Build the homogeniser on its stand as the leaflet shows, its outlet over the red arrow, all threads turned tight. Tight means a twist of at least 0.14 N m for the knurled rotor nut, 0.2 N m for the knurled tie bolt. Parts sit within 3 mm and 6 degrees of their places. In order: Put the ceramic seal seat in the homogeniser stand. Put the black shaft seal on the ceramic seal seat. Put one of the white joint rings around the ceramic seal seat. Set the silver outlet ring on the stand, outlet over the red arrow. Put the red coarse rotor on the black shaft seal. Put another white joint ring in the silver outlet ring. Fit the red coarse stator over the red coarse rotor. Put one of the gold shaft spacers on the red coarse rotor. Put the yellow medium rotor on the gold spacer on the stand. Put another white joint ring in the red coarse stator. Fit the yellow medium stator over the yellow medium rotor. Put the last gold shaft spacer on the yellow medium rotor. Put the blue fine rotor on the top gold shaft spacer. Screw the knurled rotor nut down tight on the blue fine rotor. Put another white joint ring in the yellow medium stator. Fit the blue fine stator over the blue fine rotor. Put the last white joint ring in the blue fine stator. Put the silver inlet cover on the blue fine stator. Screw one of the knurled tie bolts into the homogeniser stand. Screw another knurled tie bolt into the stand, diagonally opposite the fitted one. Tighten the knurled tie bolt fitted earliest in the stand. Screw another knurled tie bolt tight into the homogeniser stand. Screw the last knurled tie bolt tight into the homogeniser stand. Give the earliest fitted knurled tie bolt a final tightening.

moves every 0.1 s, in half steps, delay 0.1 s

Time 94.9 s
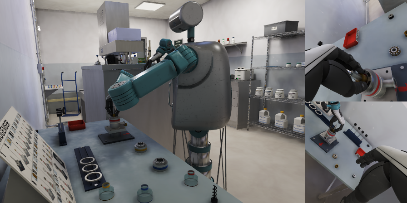C510 R503508602500600500411500455096t515488623i521606624m504606625e565500658 L445560520500600501583500444017t516471624i524438626m506439626e473523433

Lt500502500i500497500m500497500
Lt500509500i500490500m500491500
Li500488500m500491500
Lt500505500i499489499
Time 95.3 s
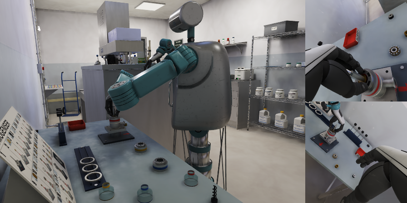C510 R503508602500600500411500455096t515488623i521606624m504606625e565500658 L445560520500600501583500444028t516476625i524431626m506433625e473523433

Li500498500
Li500502500
hold
hold
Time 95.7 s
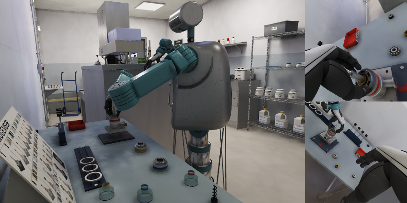C510 R503508602500600500411500455096t515488623i521606624m504606625e565500658 L445560520500600501583500444036t516479624i524426625m506428626e473523433

L500498500
L500484500
L500456500e486476502
L500430500t500505500i500495500m500494500
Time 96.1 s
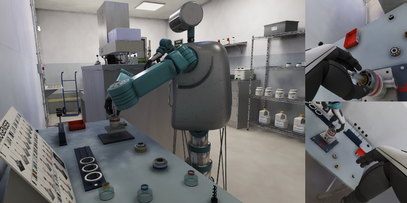C510 R503508602500600500411500455096t515488623i521606624m504606625e564500658 L445556519500600501583500444036t516478624i524427625m506428626e472521433

L500414500t500511500i500490500m500489500
L501424510500496500500
L501452525500490500500
L498492551500480500500
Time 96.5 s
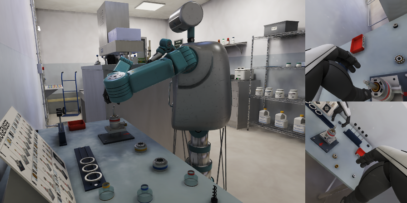C510 R503508602500600500411500455096t515488623i521606624m504606625e564500658 L446542522500600501585501447056t515488625i524418625m506418626e467516438

L497528576498470501500
L497558590498462501500
L496580595500460500500
L497596590500462500500e508546608
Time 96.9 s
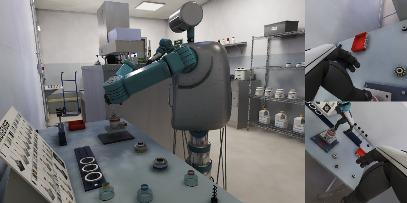C510 R503508602500600500411500455096t515488623i521606624m504606625e564500658 L445552539500600500595500470057t515489624i524417625m506417626e463523460

L498606580499466502500e519544596
L498612567499472502500e528546577
L498616552501480502500e533548559
L499606534502486501500e531540537
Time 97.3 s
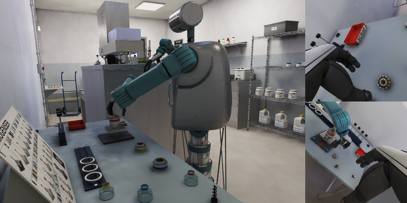C510 R503508602500600500411500455096t515488623i521606624m504606625e564500658 L444571552500600499599500489057t515489624i524417625m506417626e467530475

L498582515
L499552504501498502500
L500524500
hold
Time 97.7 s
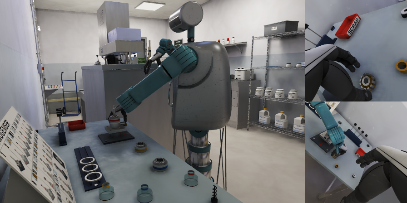C510 R503508602500600500411500455096t515488623i521606624m504606625e565500658 L444586556499600499600501493057t515489624i524417625m506417626e472536481

hold
hold
L500512500502500499500t500493500i500505500m500505500
L501524502
L501528502i500505500m500505500
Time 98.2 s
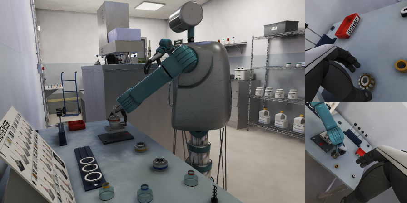C510 R503508602500600500411500455096t515488623i521606624m504606625e565500658 L444587556499600500600501493055t515488625i524418625m506418626e472537480

L501522502501500498500t500494500i500507500m500507500
L501514502t500490500i500511500m500511500
Lt500489500i500512500m500513500
Lt500499500i500501500m500501500
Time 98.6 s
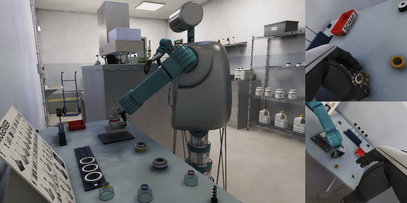C510 R503508602500600500411500455096t515488623i521606624m504606625e565500658 L444591556500600501600500493033t516478625i524430626m506429626e474538481

Lt500497499i499500499m500500499
Lt500491498i499502499m500502498
L500496500t501488497i499505499m500505498
L499472498
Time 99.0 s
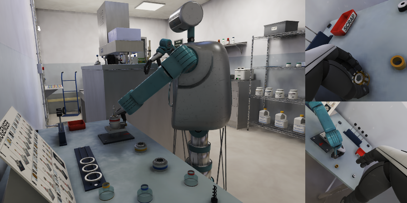C510 R503508602500600500411500455096t515488623i521606624m504606625e565500658 L444592556501600501600500493032t515477625i524430625m506429625e474538481

L499440496501502502500t501488497i499508498m500508498
L501406487500508500500e469464480
L501386475498518501500e461452465
L501376458498528501500e461446444
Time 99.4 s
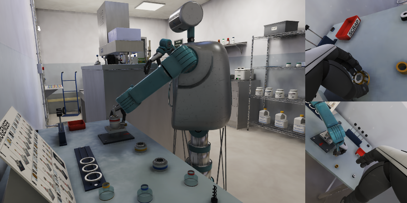C510 R503508602500600500411500455096t515488623i521606624m504606625e564500658 L444577554500600501599500489030t515476624i524431625m506431625e468532476

L501378446500536500500e467446426
L502384433499546498500e474442408
L503392422498554499500e482440395
L504402412498560501500
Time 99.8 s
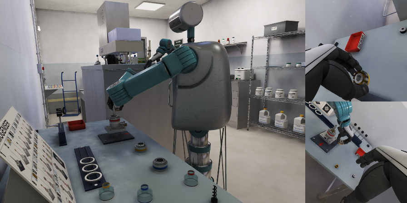C510 R503508602500600500411500455096t515488623i521606624m504606625e565500658 L445553542500600501592500462030t515476624i524431625m506431625e463520458

L505416407498562501500
L503444414498558501500
L501476429499548498500
L501508454499532498500
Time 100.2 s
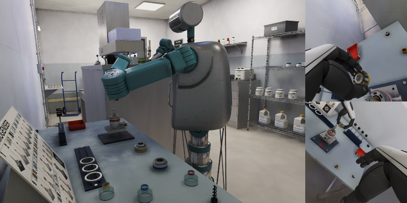C510 R503508602500600500411500455096t515488623i521606624m504606625e565500658 L445538525499600500569501428030t515476624i524431625m506431625e467512435

L501526475499518498500
L501524489
L499510496
hold
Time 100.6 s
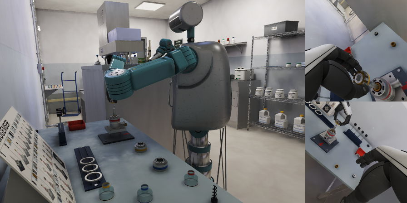C510 R503508602500600500411500455096t515488623i521606624m504606625e564500658 L446542520500600500560500420030t515476624i524431625m506431625e470513430

hold
L501520502500498500500
L501540502
L500546500500498500500
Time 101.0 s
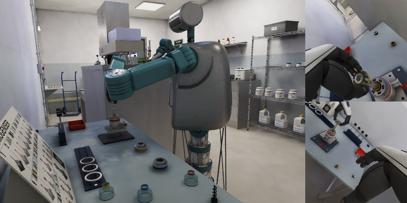C510 R503508602500600500411500455096t515488623i521606624m504606625e564500658 L446545520500600499561500420030t515476624i524431625m506431625e471515430

L498538499
L500542500
L500546500
L500542500
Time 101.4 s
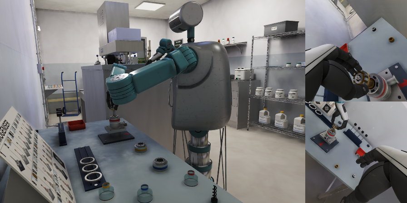C510 R503508602500600500411500455096t515488623i521606624m504606625e564500658 L446554520500600499561500421030t515476624i524431625m506431625e473518430

L500532500
L500518500
hold
L500500500
